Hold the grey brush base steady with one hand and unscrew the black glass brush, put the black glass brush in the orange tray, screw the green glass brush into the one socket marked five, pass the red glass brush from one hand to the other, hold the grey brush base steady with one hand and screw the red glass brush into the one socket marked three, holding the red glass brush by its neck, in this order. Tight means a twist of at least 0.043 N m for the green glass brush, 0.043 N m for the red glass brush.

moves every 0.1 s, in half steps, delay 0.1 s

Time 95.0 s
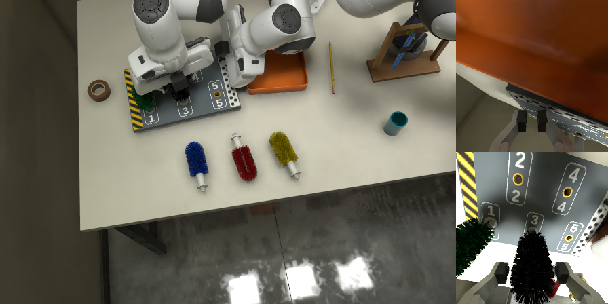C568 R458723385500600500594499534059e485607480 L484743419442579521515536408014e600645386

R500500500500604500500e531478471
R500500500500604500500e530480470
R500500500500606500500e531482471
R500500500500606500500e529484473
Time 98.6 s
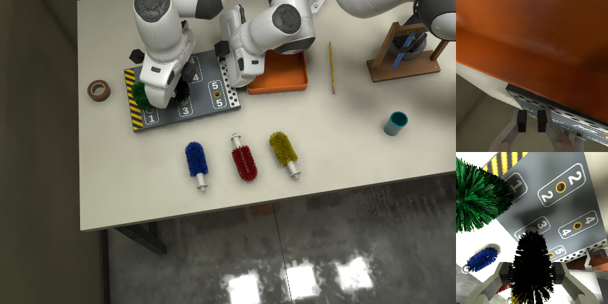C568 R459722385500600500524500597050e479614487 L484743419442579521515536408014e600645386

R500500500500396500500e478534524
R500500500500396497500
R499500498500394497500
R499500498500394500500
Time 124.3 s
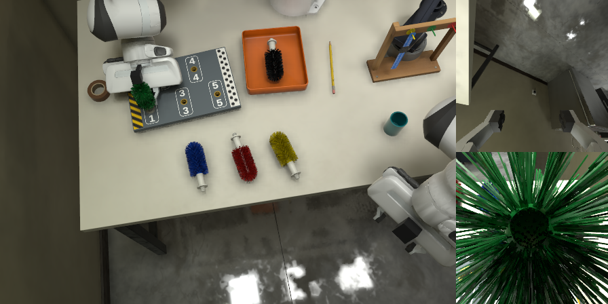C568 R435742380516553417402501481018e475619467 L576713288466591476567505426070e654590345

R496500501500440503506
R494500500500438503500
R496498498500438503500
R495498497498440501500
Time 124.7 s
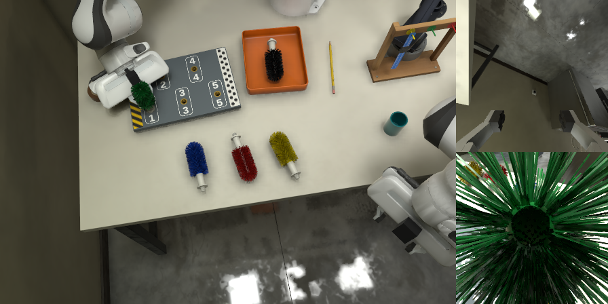C568 R435742381553553434422501438017e471625463 L576713288466591476567505426070e654590345

R496498495497440503500
R496498495497438503500
R496498495498438501500
R496498495498438501500
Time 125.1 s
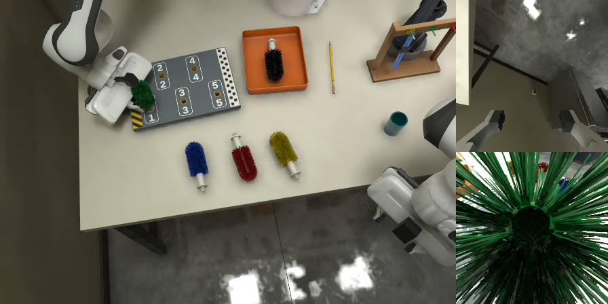C568 R435742381578553466459500409017e467637456 L576713288467591476567505426070e654590345

R498498494498438501500
R499498493497436503500
R501498492497436503500
R501498492498438501500
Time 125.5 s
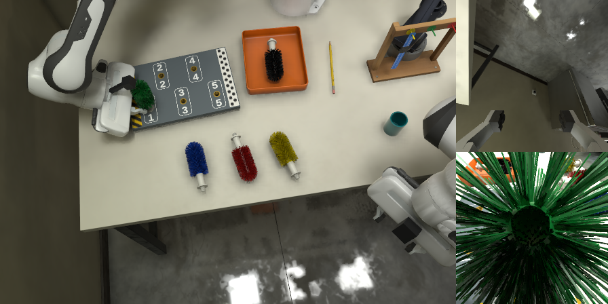C568 R434741381584553506506500400017e466652444 L576713288467591476567505426070e654590345

R501498492498450501500
R499498493497462500516
R499498496497480500500
R500498494 L500500500
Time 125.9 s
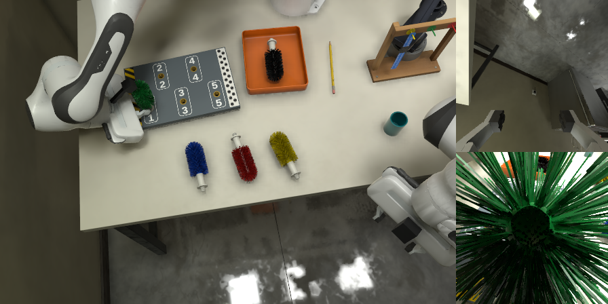C568 R434741380576553537543500410017e471667432 L576713288467591476567505426070e654590345

hold
hold
hold
hold
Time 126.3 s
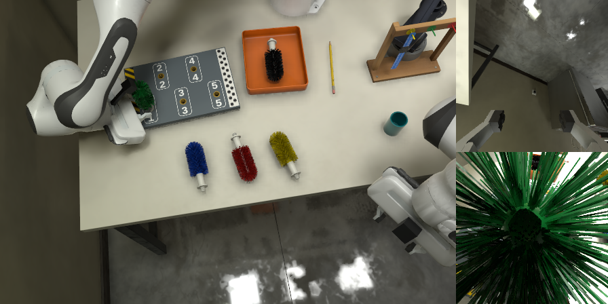C568 R434741379575554538546500411033e472667431 L576713288466591476567505426070e654590345

R495500497498514501500
R490500498498532501500
R487498503500552500500
R491498502500566500500 L500500500
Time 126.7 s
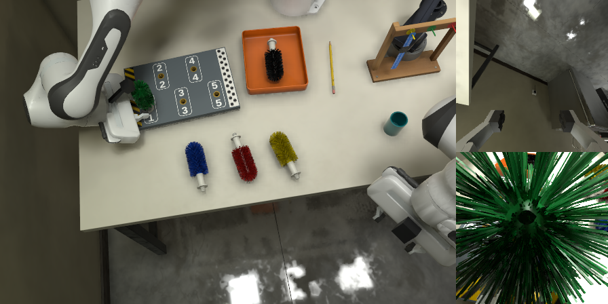C568 R433741379580554526531500405033e470664434 L576713288466591476567505426070e654590345

R492498506498574501500
R497498505497576500500e487402584
R499498508497578500500 L500500500
R501498507498578501500
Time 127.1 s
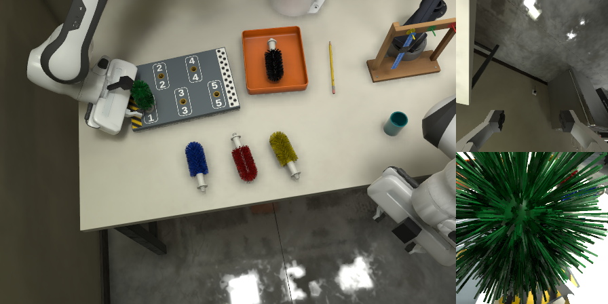C568 R433742380582553481477500403033e465647450 L576713288466591476567505426070e654590345

R501496507498576501500
R504498507498576501500
R504500507500576500500
R504500505500576500500
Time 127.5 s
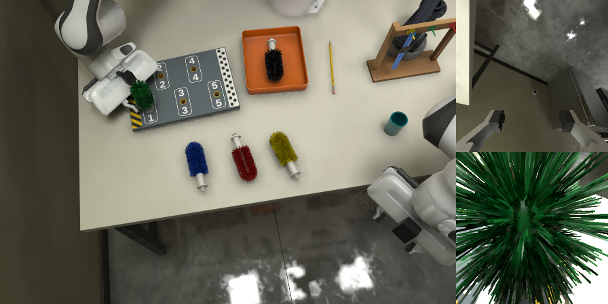C568 R433741381559553439428500431033e469630462 L576713288466591476567505426070e654590345

R505500506500576500500
R507500505501574502500
R506500500501566502500e507484528
R506500498500556500500e496500527
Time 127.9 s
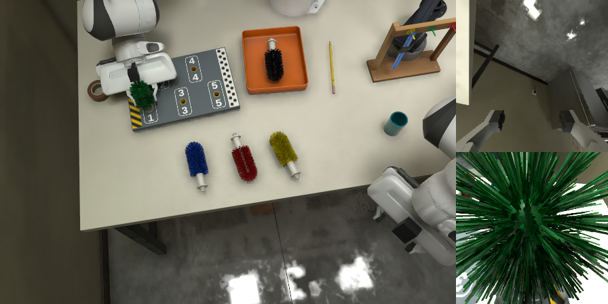C568 R434741382516553417402499480033e474620468 L576713288466591476567505426070e654590345

R505502496500548497500e496504514
R505502491500540497500e500500497
R502500490502528499482e502498490
hold
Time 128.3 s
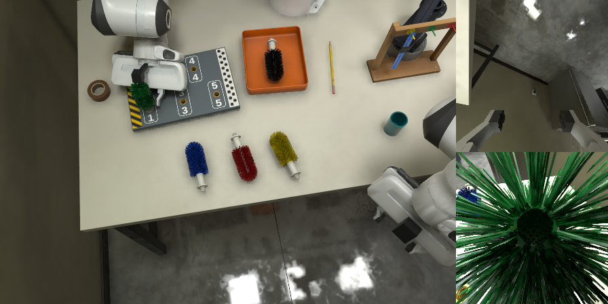C568 R435741381487554417401500515033e474620471 L576713288466591476567505426070e654590345

hold
R500500500499500498500
hold
hold
